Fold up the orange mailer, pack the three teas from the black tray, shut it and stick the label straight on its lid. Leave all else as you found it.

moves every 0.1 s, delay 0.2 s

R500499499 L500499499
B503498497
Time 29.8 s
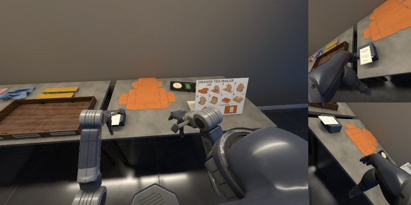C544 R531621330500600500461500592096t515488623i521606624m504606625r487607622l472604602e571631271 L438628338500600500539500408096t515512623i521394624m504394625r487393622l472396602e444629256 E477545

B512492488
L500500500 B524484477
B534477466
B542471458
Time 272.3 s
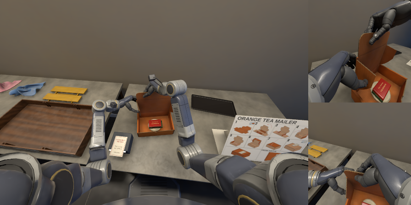C550 R487613360435576497496501600000t514534624i521545624m505547621r488547622l473549610e541626280 L476638355573569493467526409050t517488624i521422625m504422625r487422622l473420609e443632263 E500552

Lt500496500
Lt499496500
R500507498500500499500t504529488i498484491r501497499
R500504497501498499500t501510497i499494497m500499499r500499500
R500502495502497499500t500499500i500501500m500501500r500501500l500501500
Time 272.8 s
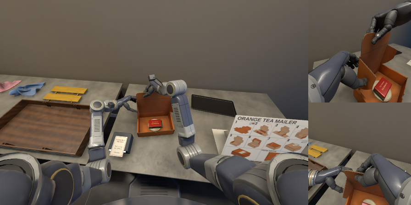C550 R487613360435576497496501600000t514534624i521545624m505547621r488547622l473549610e541626280 L474638355573568493467526409047t516484625i521422625m504422625r487422622l473420609e442632264 E500552

R500499495503497500500t500498500i500502501m500502500r500502500l499502500 Lt500498500
R502497496503497501500t500497500i500503501m500504501r500505500l500504500
R512497498502498502500t500497499i500503500m500505500l500505500
R525498500500499504500t501494499i501517499m500512502r500514500l500513500 L501499498
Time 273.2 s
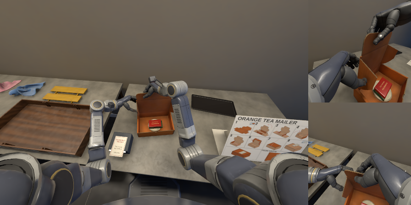C550 R488612359436577497492498600002t514531625i521548625m505549621r488549622l473550609e542626278 L474638355573568493467526409046t515483625i521422625m504422625r487422622l473420609e442632263 E500552

R540499502499500507500t501498500i501522499m499511503r500513500l499514500
R551500503499500509500i500513498m499509503l500510500 Lt500500499
R552500503499500509500t500502500i500506500m499505501l500506500
R545500503500500508500m499503501 Lt501501500
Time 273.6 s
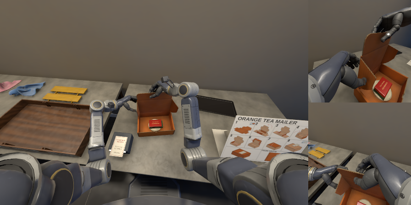C550 R500612359430571496491497600020t515527624i521563624m505560624r488562622l472563609e545627277 L474638355573568493467526409045t514482625i521422625m504422625r487422622l473420609e442632263 E500552

R526500501500499505500t500501500i500500501
Ri500499501 Lt502501500
R500499499500500500500 Lt502501500
hold
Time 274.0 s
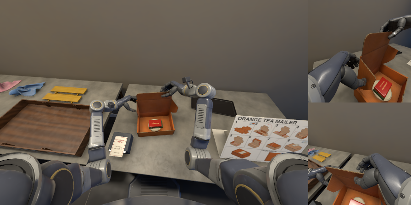C550 R515612360423564495491496600021t515529624i521565625m504564625r488565622l473567609e549628276 L474638355573569493467526409046t514483624i521422625m504422625r487422622l473420609e442632263 E500552

hold
R507500497501501500500t500503500i500496500m500496500r500496500l500496500 Lt502501501
R513500496502501500500t500505500i500494500m500495500r500494500l500494500
R510500496t500505500i500494500m500495500
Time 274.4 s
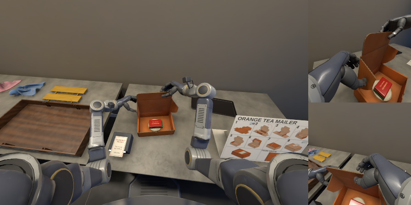C550 R515612360424564496491496600020t515529624i521564626m504564625r488565622l473567609e549628276 L474638355573568493467526409046t515484624i521422625m504422625r487422622l473420609e442632263 E500552

Rt500505500i500494500m500495500r500494500l500494500
Rt500504500i500494500m500495500r500494500l500494500
R501500499501500500500t500504500i500494500m500495500r500494500l500494500
R501500496506500501500t500505500i500494500m500494500r500495499l500495500
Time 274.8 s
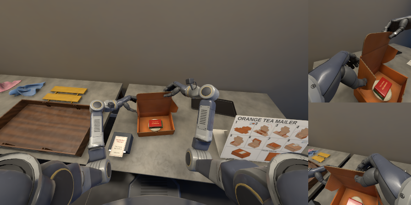C550 R518612360423564497492495600008t515535624i521557626m504558626r488557622l473559610e550629274 L474638355573568493467526409047t515485625i521422625m504422625r487422622l473420609e442632263 E500552

R501501492513500501500t500505500m500495500
R501502488522500502500t500501500m500499500r500495500l500495500
R500504485528500503500t501511496i499492497m501498498r500495500l500495500 Lt500499499
R500506484531500503500t502521491i498486494m501496497
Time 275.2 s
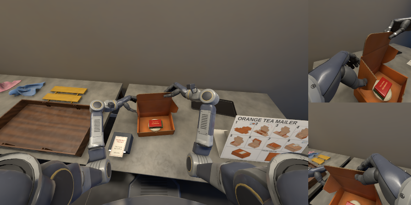C550 R518612358423563506492481598000t515538625i521553626m504552626r488552621l473554610e550631269 L474638355573568493467526409048t516486625i521422625m504422625r487422622l473420609e442632263 E500552

R500507485531500502500t503527487i498482492m501494496 Lt500498499
R500509487529500502500t502525488i498481491r501496498
R501510489527500502500t501525488i499478490m500493497
R500512490526500502500 Lt501497500
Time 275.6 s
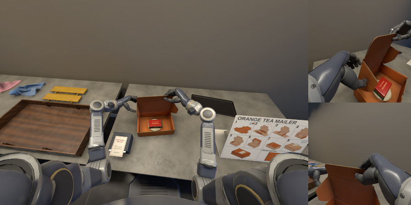C550 R519613353421552533493440580000t517541624i521555627m505551624r487548622l473549610e552634249 L474638355573568493467526409048t515485624i521422625m504422625r487422622l473420609e442632264 E500552

R499514492526500502500m500495498r500499499
R499516494526500502500
R499518496526500502500t497523489i498476489m501494497
R499519499526500502500
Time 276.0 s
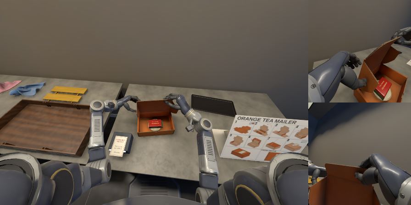C550 R519616350419533549496414550000t519542623i521555627m504551625r488547621l473549610e554634239 L474638356573569493467526409047t515484624i521422625m504422625r487422622l473420609e442632264 E500552

R500519500527501502500t497521490r501497499
R500520501527500502500 Lt501500501
R500520501527500502500t497521490m500491495r501494497
R500518501524500502500l501498499 Lt501501501
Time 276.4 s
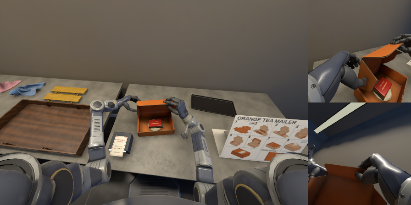C550 R519621349419508558499401512000t518543623i521555627m505553625r487550622l472549610e553634244 L474638356573568493467526409045t515483624i521422625m504422625r487422622l473420609e442632264 E500552

R500515500520500502500
R500510500511500501500 Lt501501500
R500506500503499500500t497522490i498478491m500491496r503492496l503497499 Lt501501500
hold
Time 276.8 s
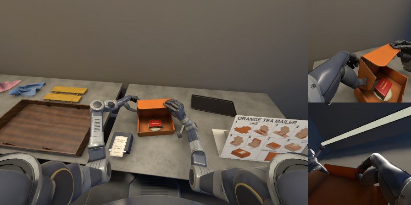C550 R519625349419485557502403477000t517542623i521554626m504553625r486550622l472550610e552633258 L474638355573568493467526409046t515483625i521422625m504422625r487422622l473420609e442632264 E500552

hold
Rt496523489i498480491m501492496r501493497
hold
R500501500496500500500t497516493i499487495m501495497r501496498l501499499
